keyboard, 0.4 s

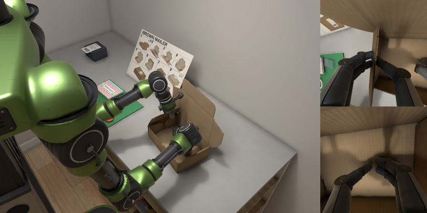R 110 1016 809, 12 97 20, 52 11 -85, 5, tips 0 -12 145, 12 11 146, -12 11 146. L 43 906 935, 8 88 46, 48 37 -79, 0, tips 0 7 144, 12 -6 146, -12 -7 146. Base. Camera 1839, 0 68 73, 100 0 0

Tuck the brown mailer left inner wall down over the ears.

R> z12 L> a8 r1 w12 k5 l3
